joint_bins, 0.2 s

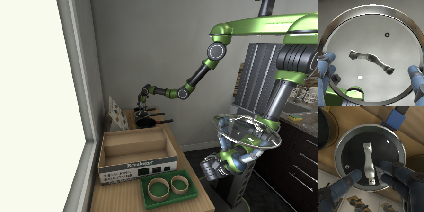R joints 53 25 66 -12 -53 -161, 435 -718 151, 0 0 -100, -38 93 0, 30, tips 0 -24 145, 12 23 147, -12 23 147. L joints 1 7 79 -140 -93 94, 505 299 516, 0 0 100, 0 100 0, 122, tips 0 72 147, 12 -67 149, -12 -68 149. Torso joints 782. Base. Camera 923 515 768, -44 -80 -40, -88 47 3

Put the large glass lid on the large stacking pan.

124 123 154 130 107 123 62 128 128 128 128 128 128 128 128 128 128 128 128 128 128 128 255 128 128 128 128 128 128 128 128 128 128 128 128 128
